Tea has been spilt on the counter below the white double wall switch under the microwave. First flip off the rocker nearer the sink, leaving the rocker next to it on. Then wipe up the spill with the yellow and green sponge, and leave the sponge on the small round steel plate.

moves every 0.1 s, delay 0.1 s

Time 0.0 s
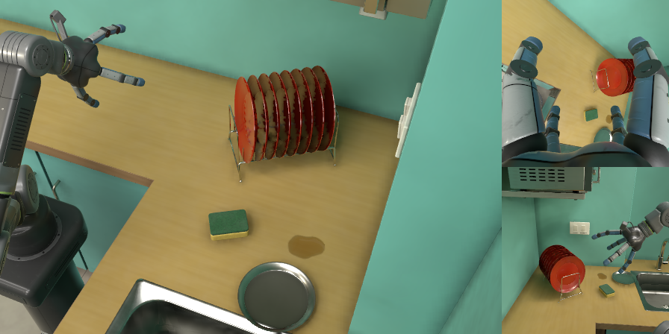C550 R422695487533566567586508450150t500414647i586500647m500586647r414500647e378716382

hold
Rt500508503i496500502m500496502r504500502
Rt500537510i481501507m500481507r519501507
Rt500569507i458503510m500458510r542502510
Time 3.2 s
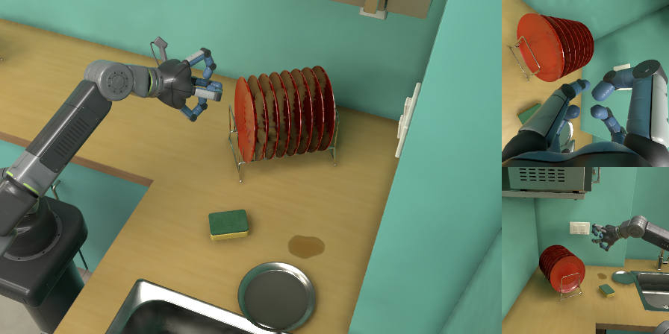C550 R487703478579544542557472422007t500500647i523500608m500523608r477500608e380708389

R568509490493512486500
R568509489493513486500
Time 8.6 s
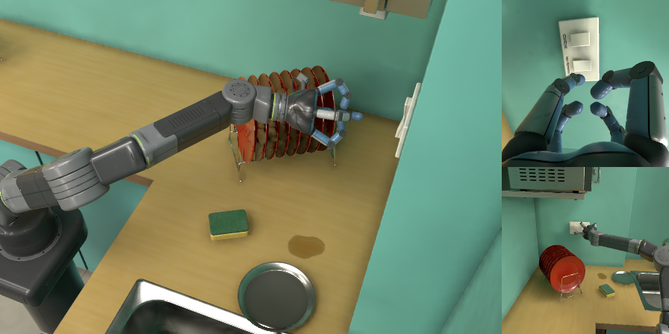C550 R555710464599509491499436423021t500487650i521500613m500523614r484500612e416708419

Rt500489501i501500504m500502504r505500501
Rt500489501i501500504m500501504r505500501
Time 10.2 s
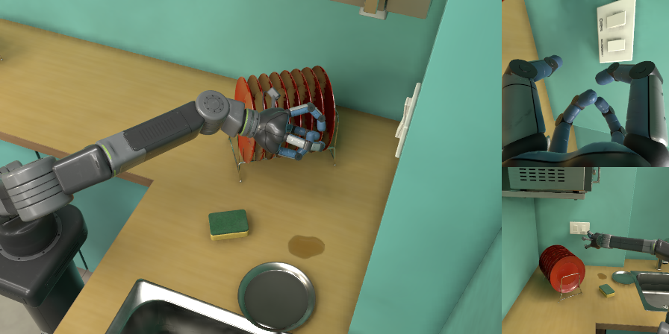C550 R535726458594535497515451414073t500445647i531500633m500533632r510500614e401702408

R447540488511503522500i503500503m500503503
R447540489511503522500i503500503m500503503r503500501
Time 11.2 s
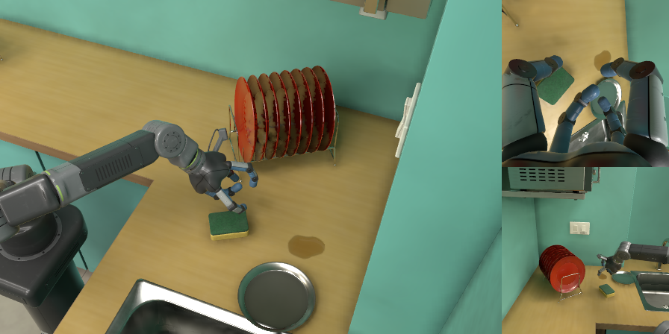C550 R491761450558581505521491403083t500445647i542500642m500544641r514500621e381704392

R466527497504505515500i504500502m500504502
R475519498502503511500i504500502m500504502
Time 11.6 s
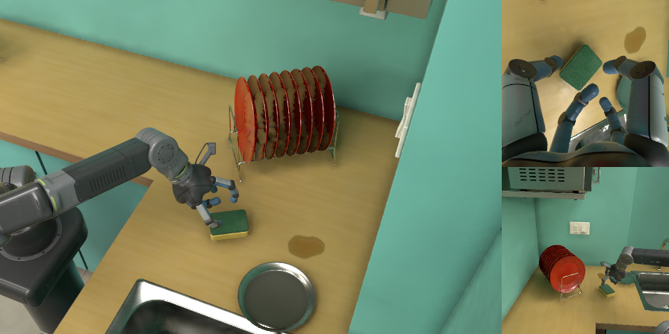C550 R478771449544590507516500401088t500445647i546500644m500548644r514500623e378706390

Ri504500502m500504502
Ri502500501m500504502
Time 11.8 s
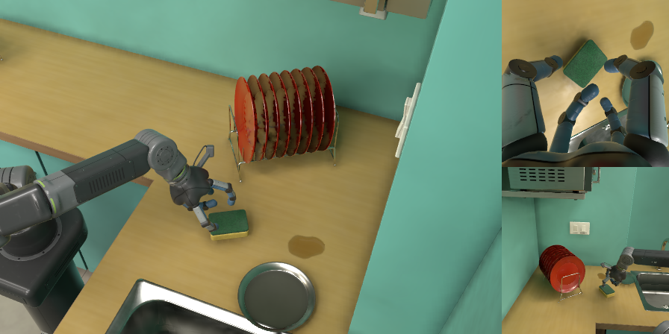C550 R476772449542591506515500401090t500445647i549500645m500551645r514500623e378706389

hold
hold
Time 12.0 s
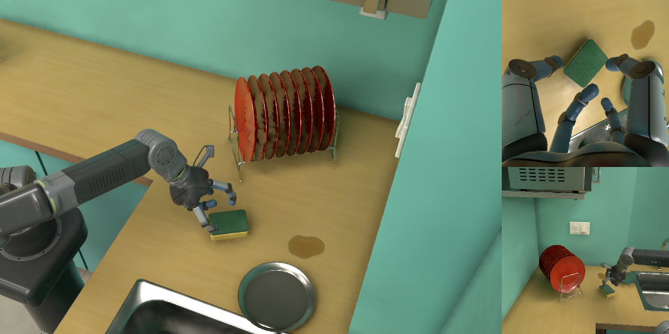C550 R476772449542591506515500401093t500445647i551500646m500553646r514500623e378706389

hold
R505510502
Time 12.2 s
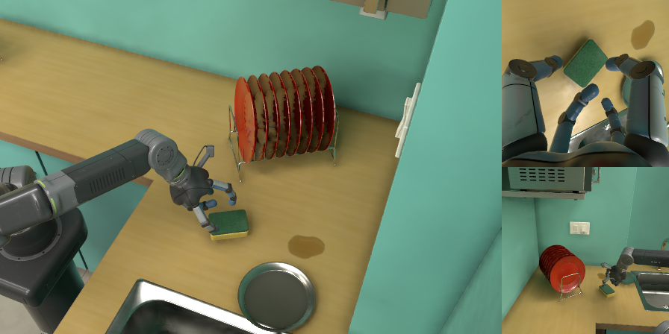C550 R476772449542591506515500401094t500445647i551500646m500555647r514500623e378706389

R511521505
R517533507
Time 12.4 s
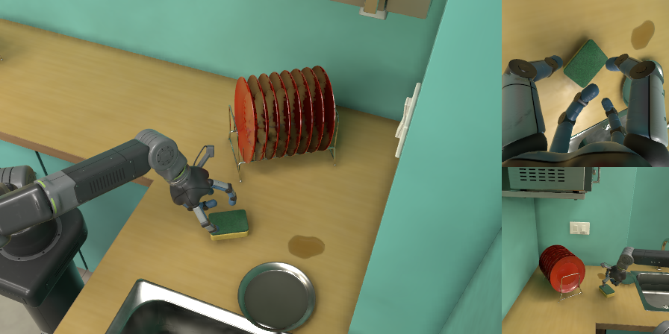C550 R477772449542591506515500401094t500445647i551500646m500555647r514500623e378706389

R519537507e527508504
R517534505
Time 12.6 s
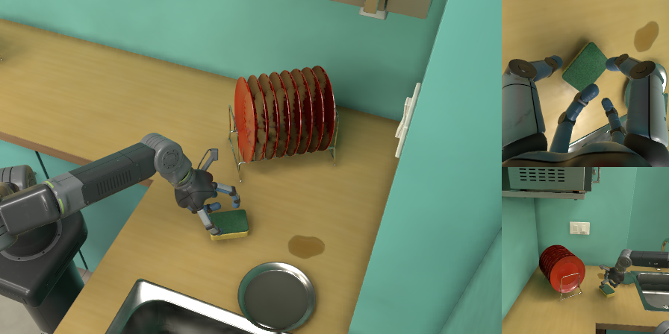C550 R479777450541591506515500401094t500445647i551500646m500555647r514500623e382706390

R514528504
R510521502
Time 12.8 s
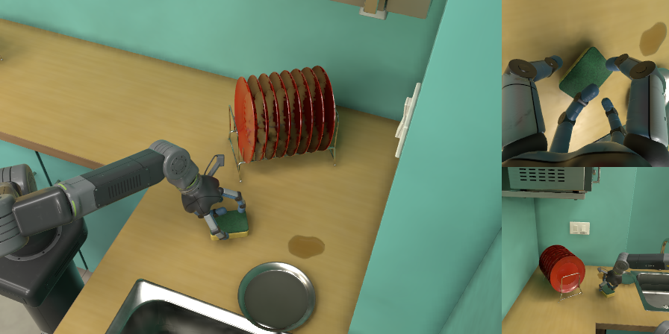C550 R482784451541591506515500401094t500445647i551500646m500555647r514500623e386708391

R507515501
R504509500
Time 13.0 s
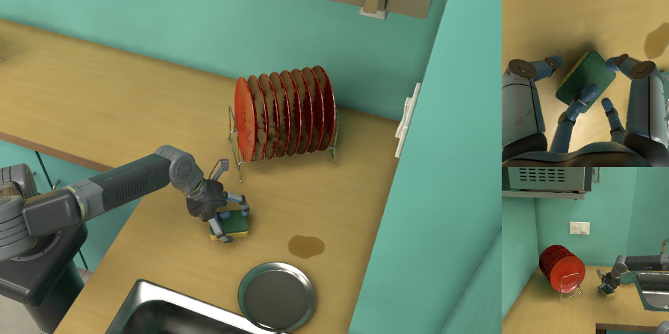C550 R484788451541591506515500401094t500445647i551500646m500555647r514500623e389709391

hold
hold
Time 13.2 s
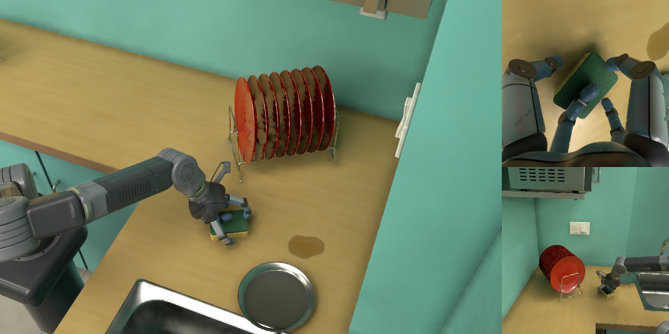C550 R485789451542591506515500401094t500445647i551500646m500555647r514500623e390710391

hold
Rt500512500m500490500
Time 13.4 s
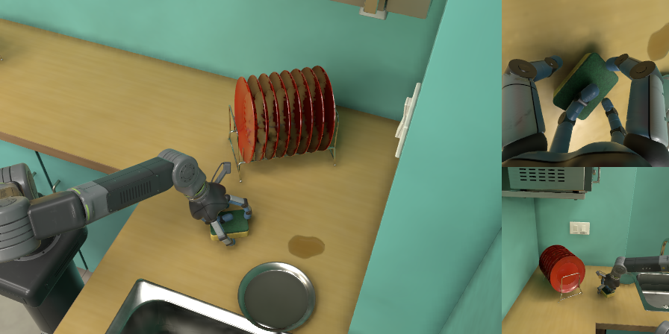C550 R485790451542591506515500401094t500445647i551500646m500555647r514500622e390710391

Rt500516501
Rt500515501m500490500
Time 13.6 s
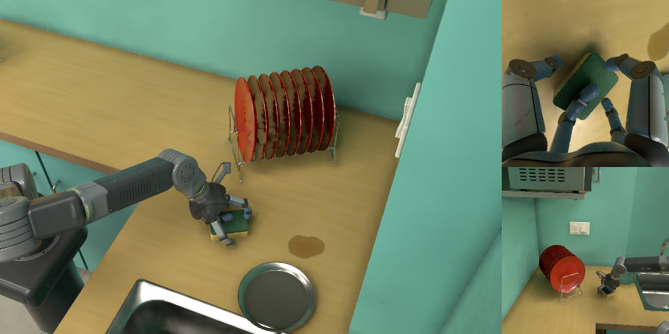C550 R485790451542591506515500401091t500447647i551500646m500553647r514500622e390710391

Rt500515500m500491500
Rt500511499m500491500
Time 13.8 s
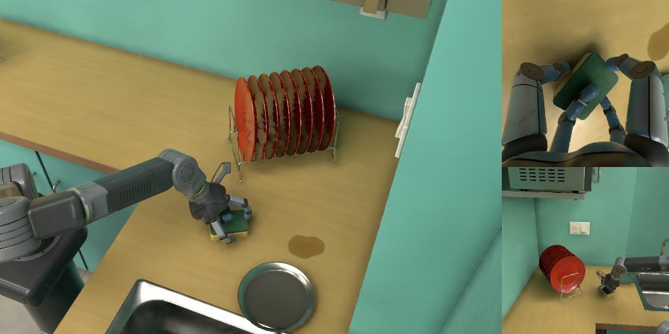C550 R485790451542591506515500401071t500459647i551500646m500546647r514500622e390710391

Rt500508499m500491500
Rm500491500
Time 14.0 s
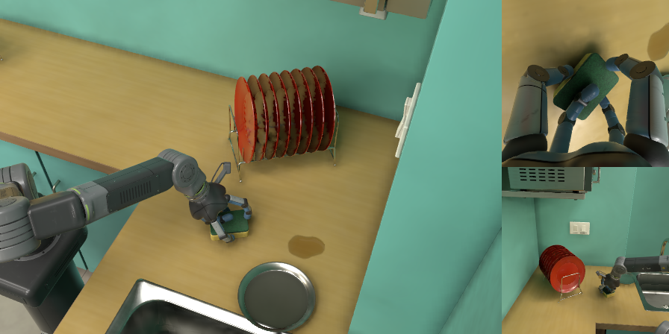C550 R485790451542591506515500401059t500467647i551500646m500541647r514500622e390710391

Rm500490499
Rm500490499
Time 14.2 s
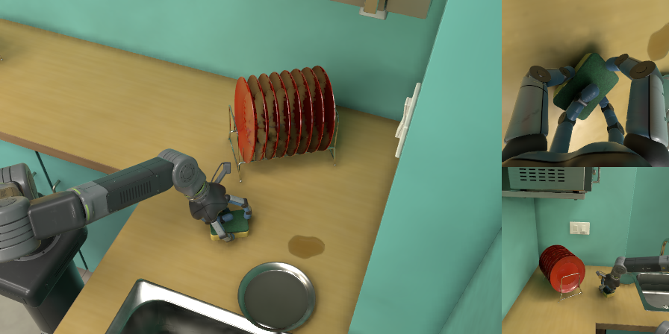C550 R485790451542591506515500401056t500468647i551500646m500539648r514500622e390710391

hold
hold
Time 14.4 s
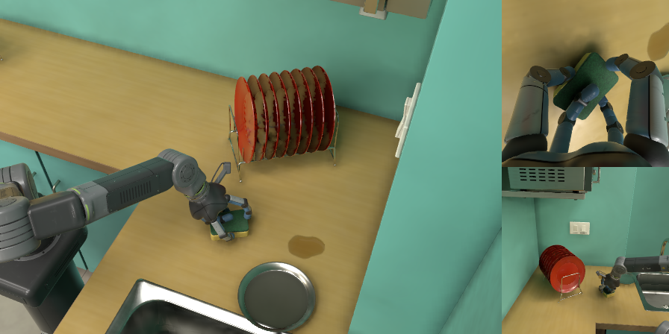C550 R485790451542591506515500401053t500468647i551500646m500537648r514500622e390710391

R500490501
R502479500500501500500
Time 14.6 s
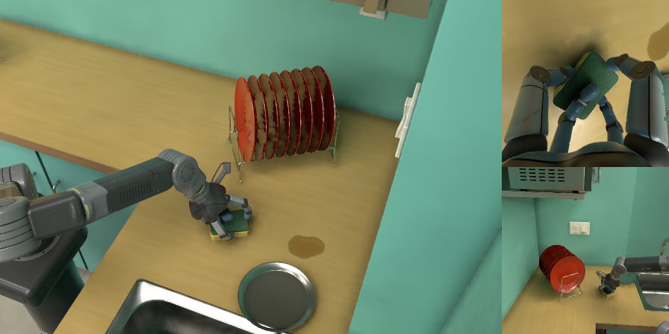C550 R485790451542591506515500401052t500468647i551500646m500535648r514500622e390710391

R513466497500502500500
R527461494500505500500
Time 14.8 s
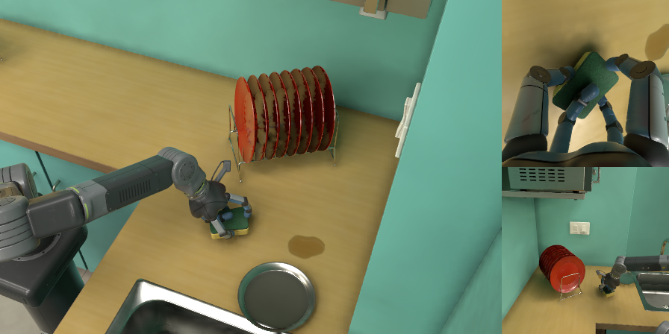C550 R485787451542591506515500401051t500468647i551500646m500535648r514500622e390709392

R545469490500508500500
R558482487500511499500
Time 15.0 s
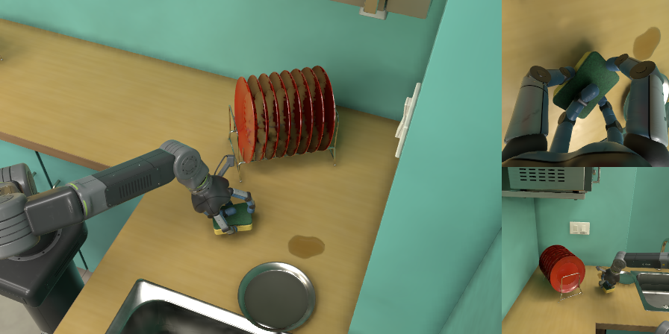C550 R489781450542591506513500401051t500468647i551500646m500535648r514500622e390709393

R567496485500513499500
R569504485500513499500
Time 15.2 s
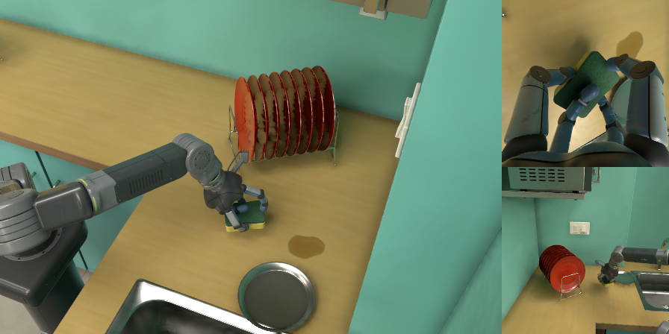C550 R498777448542591503508500400051t500468647i551500646m500535648r514500622e396709395

R566509486500513499500
R560511486500512499500
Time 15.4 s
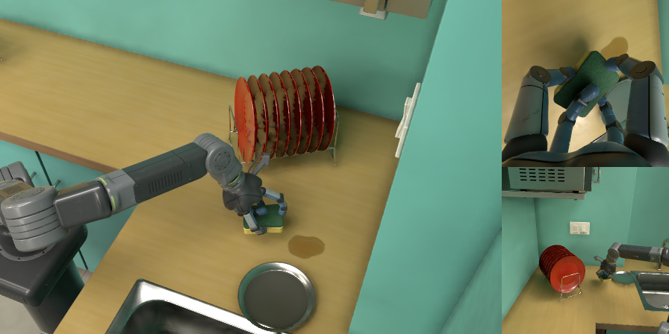C550 R509777446542591500500500400051t500468647i551500646m500535648r514500622e404712399

R550511489499511499500
R540509491499508498500
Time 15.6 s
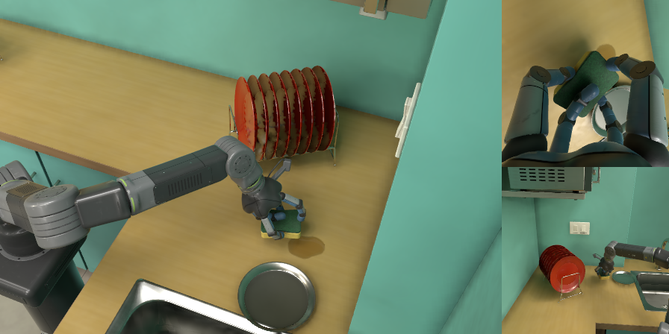C550 R519778443542591498493501400051t500468647i551500646m500535648r514500622e411716403

R525506495499505498500
hold
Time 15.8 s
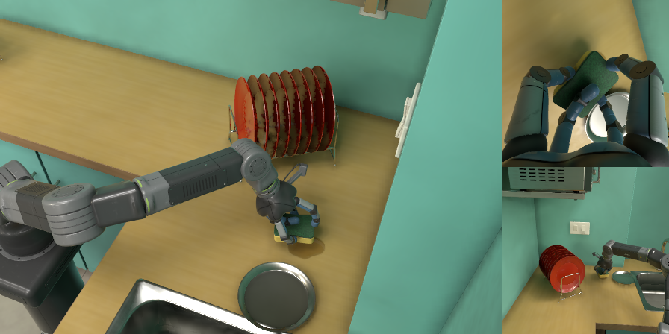C550 R527780442542590495488500401051t500468647i551500646m500535648r514500622e417719407

hold
hold
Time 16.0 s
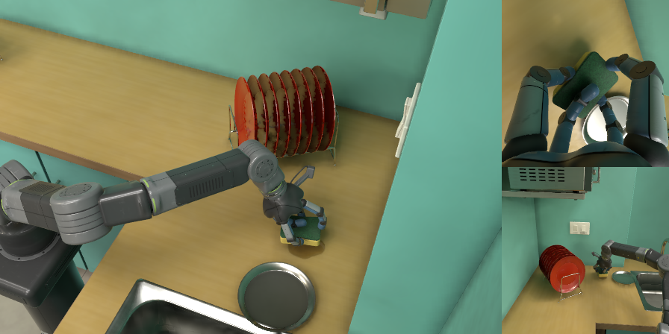C550 R530781441543590494486500401051t500468647i551500646m500535648r514500622e419721408

R500501500500500500500
hold
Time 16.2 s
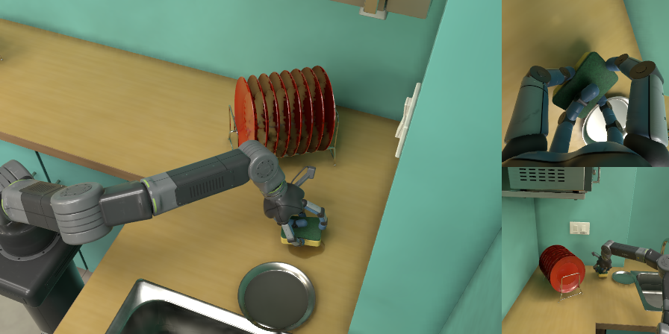C550 R530781441543590494485500401051t500468647i551500646m500535648r514500622e419721408

R500506500
R500514501500501500500
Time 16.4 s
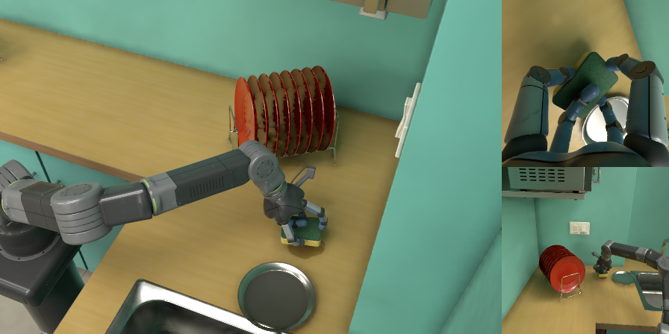C550 R530781441543590494485500401051t500468647i551500646m500535648r514500622e419721408

R501523504
R502527508500501500500
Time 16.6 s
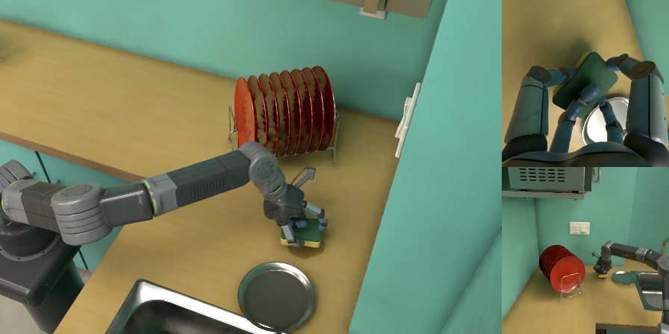C550 R530783441543590494485500401051t500468647i551500646m500535648r514500622e419721408

R506523512500501500500
R512515515
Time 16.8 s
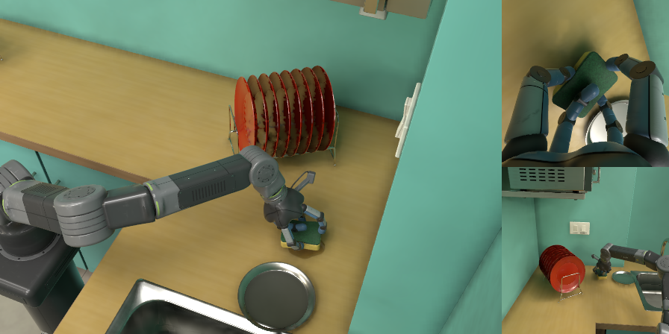C550 R530787442543590493485500401051t500468647i551500646m500535648r514500622e420723408

R517507510
R520503500
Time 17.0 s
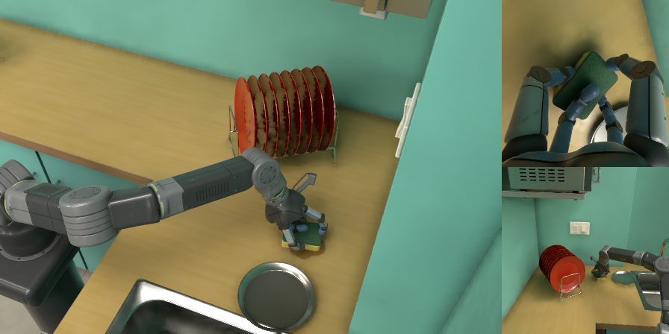C550 R532790444543590493484500401051t500468647i551500646m500535648r515500622e422725410

R517502487
R511502476e501505498
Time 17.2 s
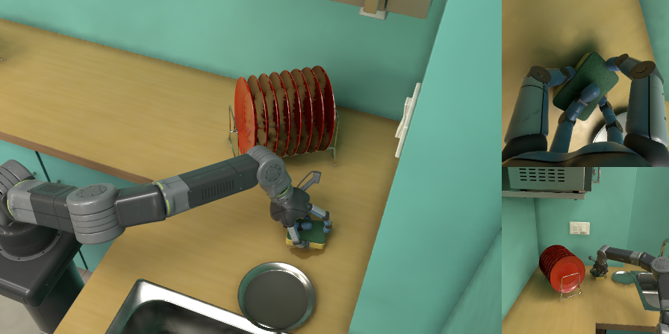C550 R535790445543590493484500401051t500468647i551500646m500535648r515500622e424727412

R503501472
R496502472
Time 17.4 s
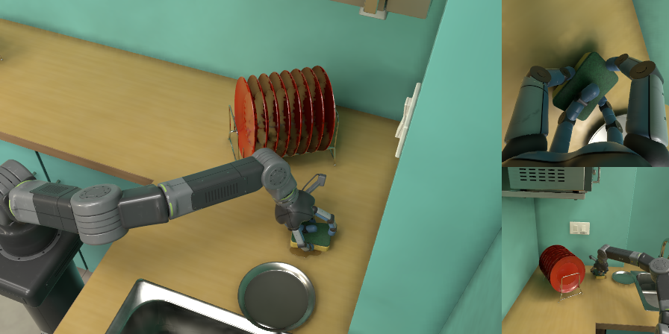C550 R537790442543590493484500401051t500468647i551500646m500534648r515500622e425728413

R488502480
R481502493
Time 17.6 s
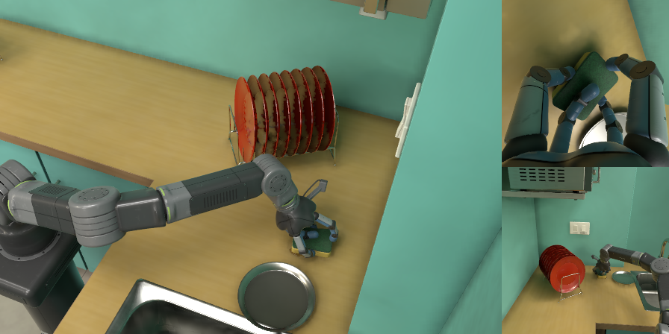C550 R537790438543590493484500401050t500468647i551500646m500534648r515499622e424728411

R479501507
R483501517
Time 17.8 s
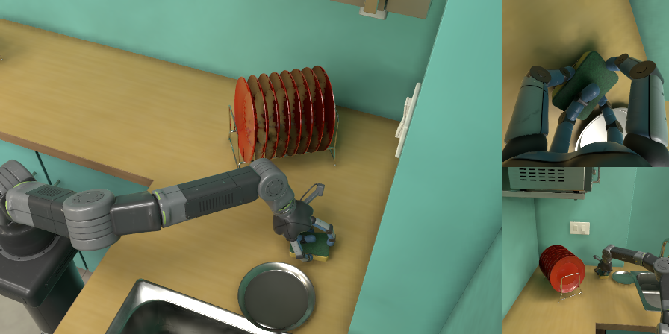C550 R534790436543590493484500401050t500468647i551500646m501534648r515500621e422726408

R491501524
R501501527
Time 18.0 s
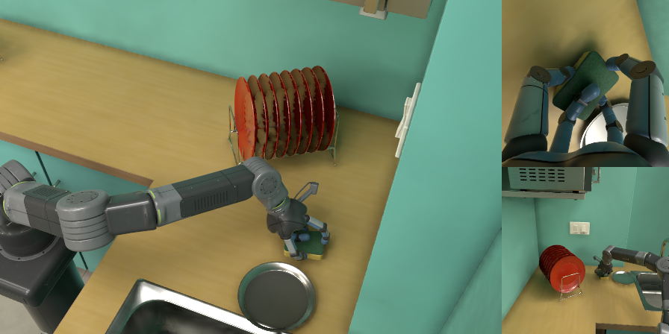C550 R531790438543590493484500401051t500468647i551500646m501534648r515500621e420724407

R511501523
R519502513
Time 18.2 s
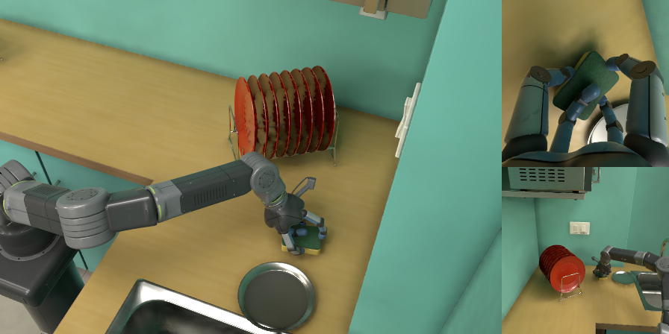C550 R531790442543590493484500401051t500468647i551500646m501534648r515500621e421724408

R520501500
R516501486
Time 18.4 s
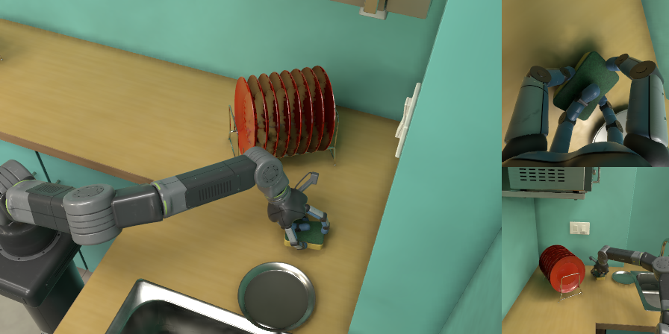C550 R533790445543590493484500401051t500468647i551500646m500534648r515500621e423726411

R510495480
R505484481
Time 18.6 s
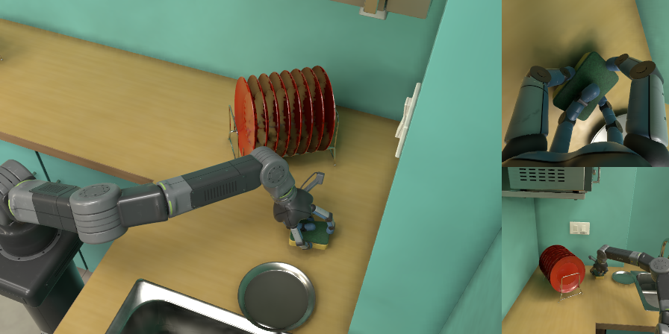C550 R536790444543590493484500401051t500468647i551500646m500534648r515500621e425728413

R499471481e492488496
R491462477500501500500
